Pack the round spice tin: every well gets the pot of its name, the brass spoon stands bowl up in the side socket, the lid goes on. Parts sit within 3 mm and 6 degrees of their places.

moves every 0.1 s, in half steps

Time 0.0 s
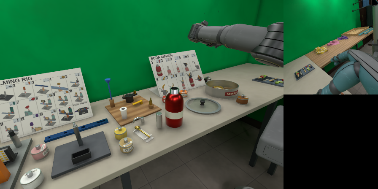C523 R605522430552548571582497442081t513490603i518589604m503590605e580512336

R502500502
Rm500499500
Ri498500500m500484499
Ri496500500m500463488
Ri496500500m501453468
Ri497500500m502465463
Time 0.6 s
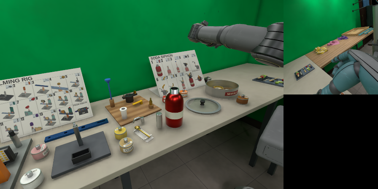C523 R605522430552547571582497442068t513490603i514589604m504552592e580512336

Rm501485474
hold
Rm500499494
hold
R494500500498490498500t500506501i500495501
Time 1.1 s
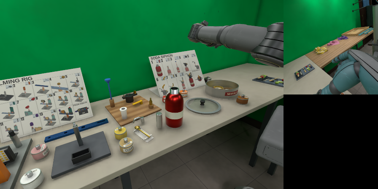C523 R605522430552547571582497443060t513490603i513588604m505536563e580512336

R482502499494476496500t500511501i500489501
R470502498492462494500t500512501i500488501m500500499
R466502498490456493500t500512500i500487500
R464502498490452493500t500512500i500487500
R464504498488452493500t500512500i500488500
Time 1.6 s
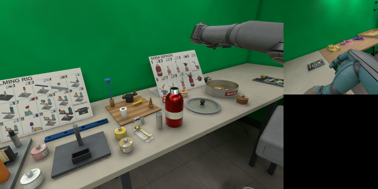C523 R599522430535550579593491464034t513506605i513570605m505536562e582510327

R464504498488452493500t500512500i500489500
R464504498490452493500t500509500i500495500
R464504500490452493500t500498500i500499500
R464504500490452491500t501507499i501489498m500500499
R464504500490454491500t500502500i500498500m500501500
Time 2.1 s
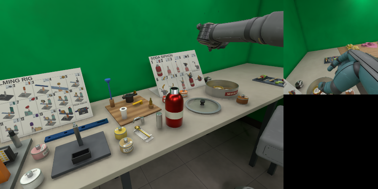C523 R589523429507555583599484503016t513518604i514557605m505536562e589506316

R464504500490454491500t500508499i500493499
R464502500490452493500t499500500i499504501m500500501e543464474
R464502502488452493500
R464504502488452493500
R464504502488452493500
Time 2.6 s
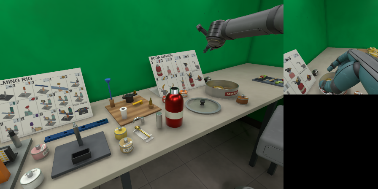C523 R581524429482562577591480537016t513520604i513559606m505536563e597500311

R464504502490452493500
R464504502490452493500
R464504504490452491500
R462504504490452491500
R462504504490452493500
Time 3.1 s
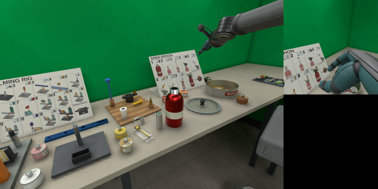C523 R572525429462568562572479567016t513519604i513560606m505536563e606492311

R462504504490452493500
R464506504488452493500
R462508504488452493500
R462510504490452493500
R462514506490452493500
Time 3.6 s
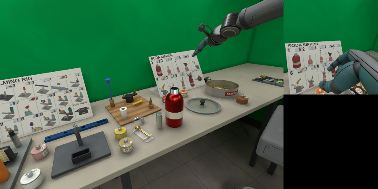C523 R563527428447575541543482588016t513519604i513560606m505536563e617482319

R460518506490452493500
R460522506490452493500
R460526506490452493500
R460532504490452493500
R460540506488452493500
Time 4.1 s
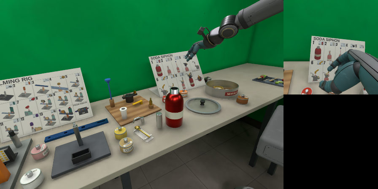C523 R555532428441580516510488599016t513519604i513560606m505536563e628475336

R458548506488454493500
R458560506490452491500
R458572506490452493500
R458590506490454493500
R462610504490458493500
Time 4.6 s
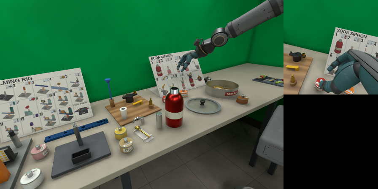C523 R546547428445583490476496597016t513519604i513560606m505536563e636477361

R466628502492464496500
R474638501494472496500
R482632499496480498500
R490616499498488498500
R496584500
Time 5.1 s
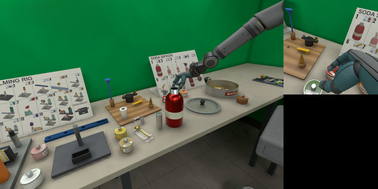C523 R541573428450584478459500591016t513519604i513560606m505536563e630488380

R500546500
hold
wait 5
R500498502
hold
hold
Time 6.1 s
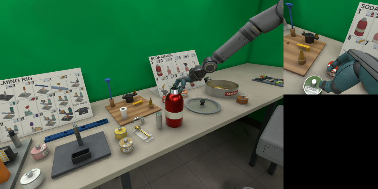C523 R541577428450584478459500591016t513519604i513560606m505536563e627489381

hold
R492512498
R484528495498500500500
R474550493
R470564490i500499500
R472560490t500504499i500494499m500500499
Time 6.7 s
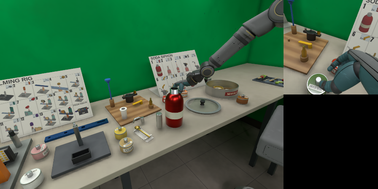C523 R538584427450584477459501591016t512519604i513560606m505536563e620492382

R478550491t500502500i500497500m501500500
R486534493t500504500i500495500
R490522495i500496500
Rt500503500i500495500
R498504500t500503500i500495500m499500500
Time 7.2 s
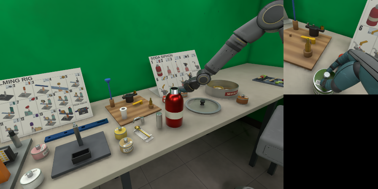C523 R534591425450584477459500591008t513524604i513553605m506536563e613495382

Rt500503500i501495500
Rt500502500i501495500
Rt500503499i501496498
Rt500507498i501492497m500500498
R500488500t500511497i501490496m500500497
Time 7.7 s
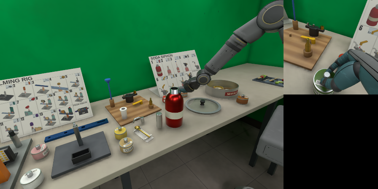C523 R534591425450584477459500591005t514525604i514549605m505536561e613495382

R502462500500504500500
R514428505500512500500t500509498i501492497m500500497
R532404508500520500500t501505499i501495499
R557400515500526500500i501496499m500500497
R585414523500530500500i501494498
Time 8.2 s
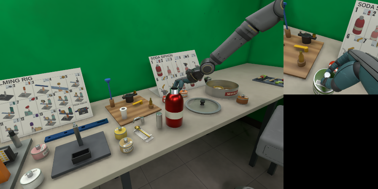C523 R540576427448584483470500595005t513525604i514549605m505537557e618487374

R607436530500532500500t501507498i501493497m500500497
R620458537500534500500t501508498i501492497
R626476539500534498500t500510497i501491497m500500498
R628488539500532498500t501511497i502490497m500500498
R630496537500532498500m500501498
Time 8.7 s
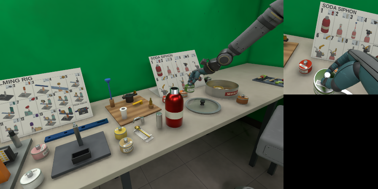C523 R565569435446584496493500600004t513526604i514548605m505537554e629479364

R630498537500532500500
R630498539500534500500i501489496
R630498539500534500500
R630500539500534500500
R628500537500532500500
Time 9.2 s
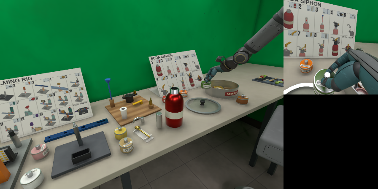C523 R592568443446584510517500599004t513526604i513548605m505538553e635477360

R628498539500532498500
R630498539498532498500
R630500539498534498500
R630500539500534500500
R628500537500534500500
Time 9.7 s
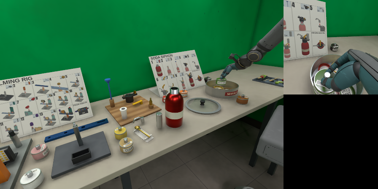C523 R617569451449584520538500593004t513526604i513548605m505538553e639477360

R628500537500532500500
R614510534500530498500
R593528527500526498500
R563532519500520498500
hold
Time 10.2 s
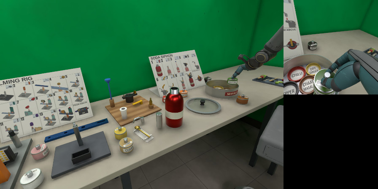C523 R639573457455584530556500583004t513526604i513548605m505538553e642479365

hold
hold
R500500500500502500500
hold
hold
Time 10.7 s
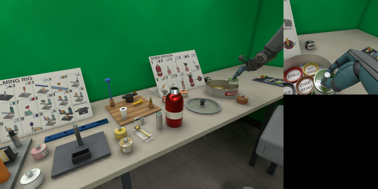C523 R640573458456584531558500582004t513526604i513548605m505538553e642479366

hold
R496506496
R492512492
R492522492
R496530494
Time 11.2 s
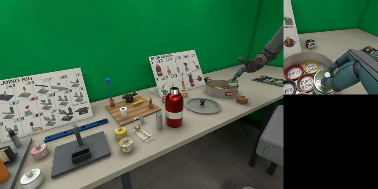C523 R640575457456584531558500581004t513526604i513548605m505538553e641479367

R498546498
R500558500
R500558500
R500548500
R500534500
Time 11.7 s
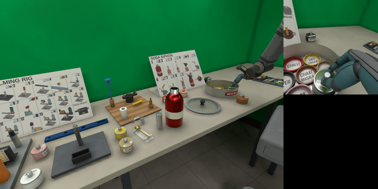C523 R640586456456584531558500581004t513526604i513548605m505538553e640483375

R500524500t501508498i501492497
R500514502t500503499i500497499
Rt500499500i500501500
Rt500498500i500501500
Rt500498500i500502500
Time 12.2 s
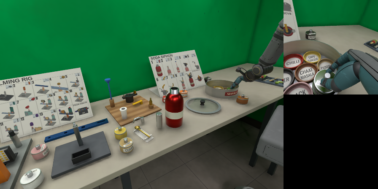C523 R640589456456584531558500581007t513524604i513550606m505538553e639485377

hold
hold
Rt500501500
Rt500502500
hold
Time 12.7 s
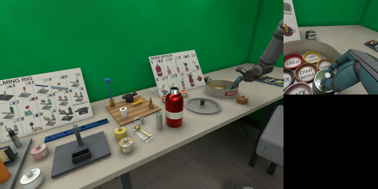C523 R640589456456584531558500581008t513525604i513552606m505538553e639485377

Ri500499499
hold
hold
hold
hold
R500494500i499500500
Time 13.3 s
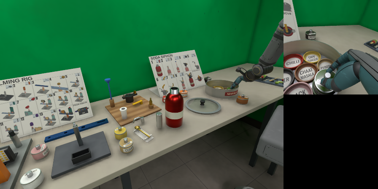C523 R640589456456584531558500581007t513525604i513551605m505538553e639485377

R500470500t500494500i499508500m500499502
R500444506502500502500i499510500m500498504
R498432536504504504500i500507500m500499506
R498436572508508508500i500502500m500500505
R498458604511514511500m500501505
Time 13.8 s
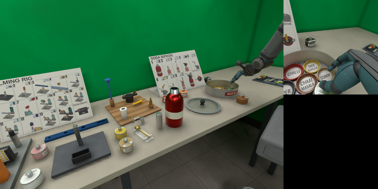C523 R639579461455583534559500580016t513520604i512560605m505536559e641482373

R499478624513516513500m500501503
R497494632513516515500m500500502
R497500636515518517500
R499502636515518517500m500500501
R499502636515518515500
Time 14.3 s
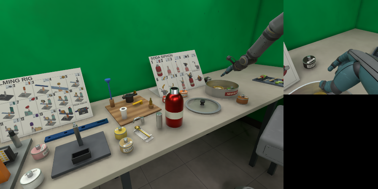C523 R639576488451574546569500573016t513519604i512560605m505536562e640493387

R499504636515518515500
R497510632515516515500
R496524612513514513500
R497536584512512509500
R497532550
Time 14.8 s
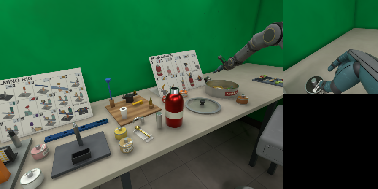C523 R639579514450564558576501565016t513519604i512560605m505536562e638512401

hold
hold
hold
hold
R483524515
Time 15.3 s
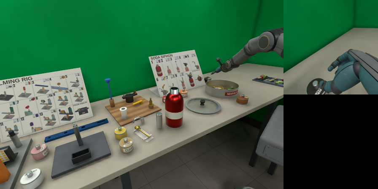C523 R639581517451563560577500564016t513519604i512560605m505536562e637516402

R469546526t500502500i500499500
R462552532
R471542526t501506499i501494499m500500498
R481528519t500503500i500496500m500500501
R487518511t500503501m500500501
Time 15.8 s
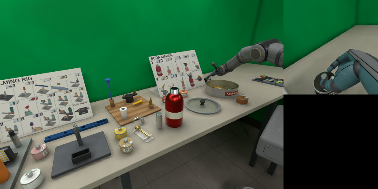C523 R633590522451563560577500564010t513523604i513556605m505536561e633528406

R494508506500502502500i500498501
Rt500503500i500497500
Rt499505500i500496500
Rt499505500i500495500
Rt500505500
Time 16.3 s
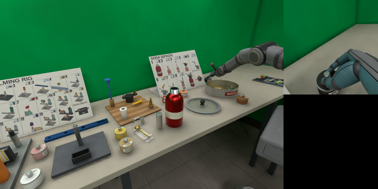C523 R632591523451563560578501563005t512527605i513553605m505536563e632530406

Rt500502499i500499499
R500486500t501506498i501495498m500500499
R500460500t501510496i502490496m500500497
R502428492t501511496i502489496
R507402480m500500497
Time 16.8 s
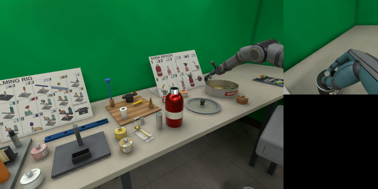C523 R632587523451563560578501563003t513529604i513552605m505537561e632526405

R516396459i501490497m500500497
R524404431
R531428408m500500497
R534456390500498498500e520390429
R529478377e514404427
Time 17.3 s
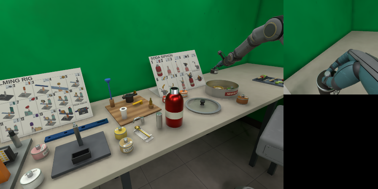C523 R637568509451562561578500563002t512529604i513552605m505537556e635502395

R519492373t502510497m500500498e506418426
R497498372e492428425
R473500376e480438427
R448502385m500501498e466448430
R426502396
